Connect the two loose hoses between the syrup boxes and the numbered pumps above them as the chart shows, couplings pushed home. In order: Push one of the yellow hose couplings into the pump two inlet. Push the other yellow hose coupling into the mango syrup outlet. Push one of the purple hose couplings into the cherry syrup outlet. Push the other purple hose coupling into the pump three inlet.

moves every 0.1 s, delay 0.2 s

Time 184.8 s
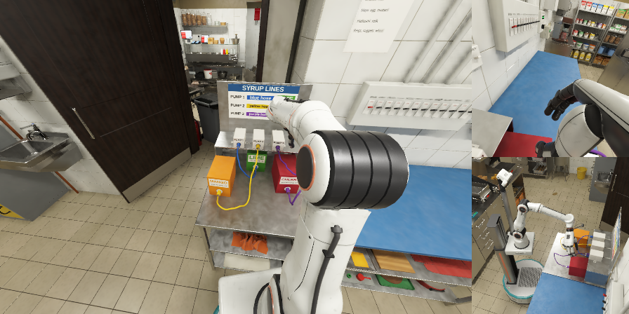C540 R581615404513591538596499472057t522527676i534605678m509605678r486557594l470555585e533536286

R534484463495507501500
R534485464495507501500
R528489470498507500500
R520494478502506499500
R510498487502504499500
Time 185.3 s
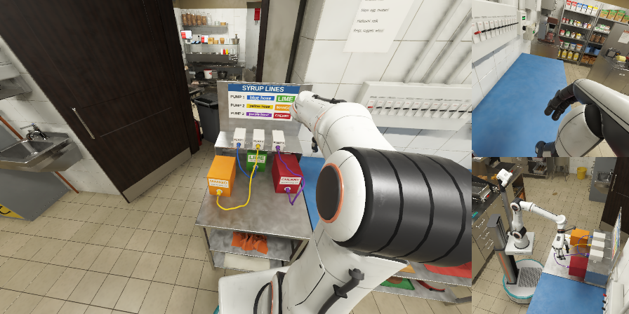C540 R599607384516593534592498462057t522527676i534605678m509605678r486557594l470555585e534533272

R504499495
hold
hold
hold
hold
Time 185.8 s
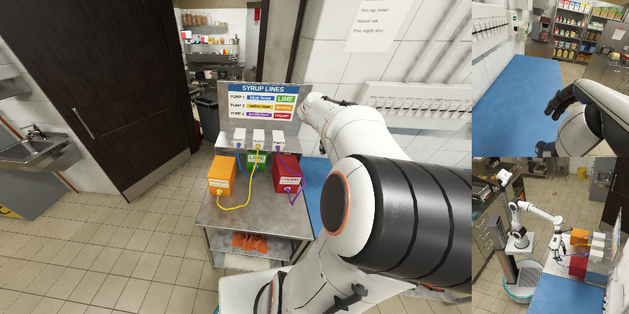C540 R604606380519592535590498457057t522527676i534605678m509605678r486557594l470555585e533533268

hold
hold
hold
hold
hold
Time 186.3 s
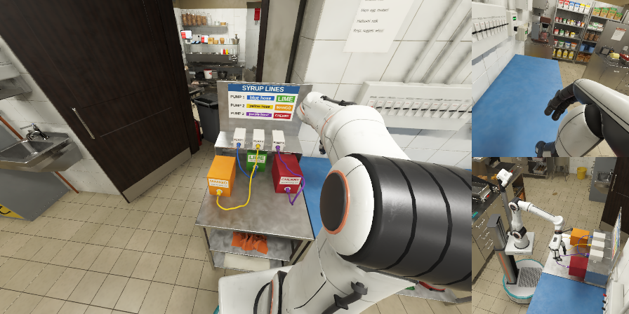C540 R603606380519592535590498457057t522527676i534605678m509605678r486557594l470555585e533533268

hold
hold
hold
hold
hold
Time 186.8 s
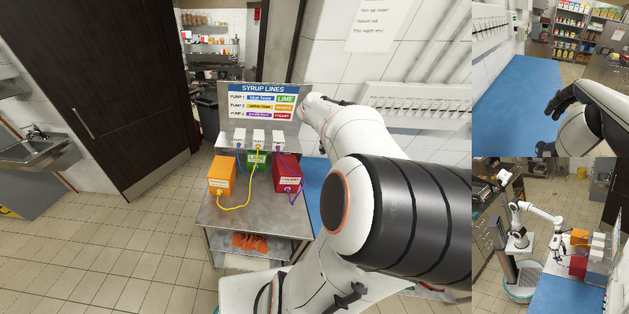C540 R603606380519592535590498457057t522527676i534605678m509605678r486557594l470555585e533533268

done
